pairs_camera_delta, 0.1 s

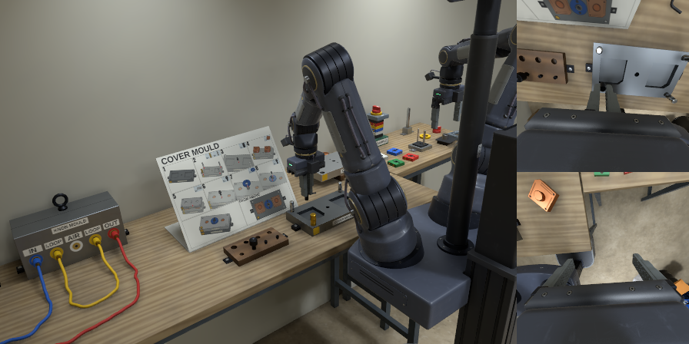R 651 -176 1480, 7 91 41, 84 -28 47, 110. L 150 60 1320, 7 91 41, 83 -28 48, 10. Base. Camera 732, -7 -91 -41

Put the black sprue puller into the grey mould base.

R: position x=+0 y=+0 z=+0 | L: position x=+42 y=-11 z=+32 rotation rx=+0.3 ry=+0.0 rz=-0.2 grip=-10 | base forward=+0 left=+0 turn_left=+0.0
